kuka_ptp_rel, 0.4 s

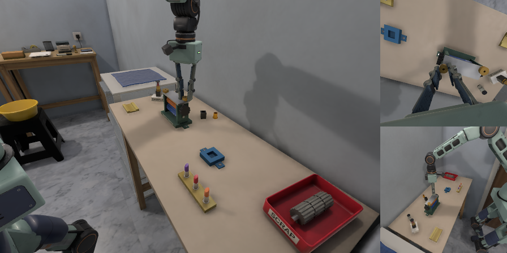R joints 18 39 20 84 -15 59 -7, 591 -49 128, 0 0 -100, -20 98 0, 24. Torso joints 370. Base. Camera 94 -440 388, 68 50 -54, 60 -80 1

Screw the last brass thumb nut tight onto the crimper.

PTP_REL {A1 -4.11, A2 -0.89, A3 -6.25, A4 0.22, A5 4.68, A6 -0.69, A7 22.53}
GRIP(9.0)
